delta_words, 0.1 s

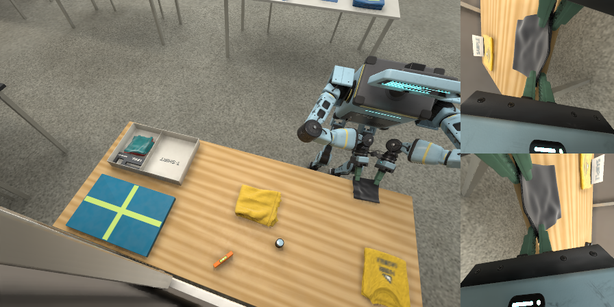R 662 1119 551, -12 63 -77, -21 -78 -60, 8. L 754 1117 525, -38 63 -68, 20 77 60, 8. Base. Camera 1136, -2 84 54, 100 2 0

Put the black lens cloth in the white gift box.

R up 1 tipaway 0 close 3 L up 1 tipaway 0 open 1 B500500500
